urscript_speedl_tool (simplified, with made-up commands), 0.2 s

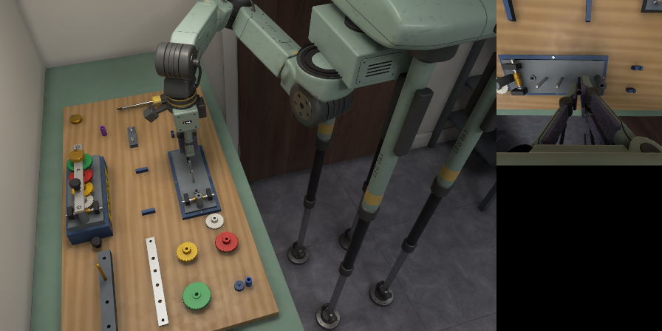R -138 710 693, 0 100 0, -29 0 96, 4. Base. Camera 791, 0 74 67, 100 -1 0

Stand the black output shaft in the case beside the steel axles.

speedl(in_tool([-0.001, 0.000, 0.011, 0.00, 0.00, 0.00]), a=5)
rq_move(255)
set_base([0.000, 0.000, 0.00])
